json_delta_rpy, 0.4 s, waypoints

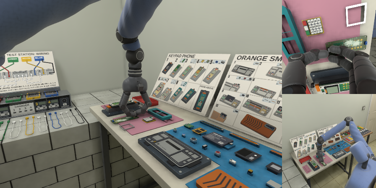R 680 -77 12, -3 2 -100, -91 41 4, 0, tips 0 -13 159, 15 10 161, -15 9 160. Base. Camera 209 -685 303, 62 74 -25, 76 -65 -3

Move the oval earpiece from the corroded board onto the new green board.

{"arm": {"position": {"x": 3.1, "y": 5.6, "z": 24.5}, "rotation": {"roll": 0.5, "pitch": 1.0, "yaw": 0.0}, "thumb": {"thumb_x": 0.0, "thumb_y": 3.0, "thumb_z": -1.0}, "index": {"index_x": 0.0, "index_y": -3.0, "index_z": -1.0}, "middle": {"middle_x": 0.0, "middle_y": -2.0, "middle_z": -1.0}}}
